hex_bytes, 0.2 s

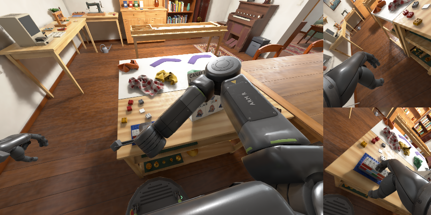R -68 490 226, -1 100 -2, -23 1 97, 71, tips 15 3 124, 24 90 125, 6 90 125, -10 41 66, -22 39 60. L -496 455 156, 0 100 0, 14 0 -99, 42, tips 15 -18 124, 24 -75 125, 7 -75 126, -10 -41 66, -21 -39 60. Base. Head -13 46. Camera 586, 1 75 66, 100 -1 0

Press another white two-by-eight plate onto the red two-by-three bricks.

80F7FF8198247EE8024238008008008008008008008008008008008008008008008008008008008008008FE800800800800800800800800800800800800800800800800800800800800
